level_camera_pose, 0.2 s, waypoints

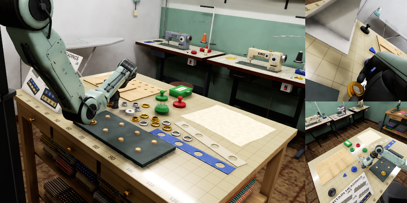R -171 565 1296, 0 100 0, -53 0 85, 21, tips 23 28 129, 23 84 131, 8 53 77, -13 50 69. Base. Camera 595, 3 37 93, 100 -7 0
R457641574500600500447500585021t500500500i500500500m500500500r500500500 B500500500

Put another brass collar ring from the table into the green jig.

R457631570500600500448500585006t500505499i501496499m500500499r500501499
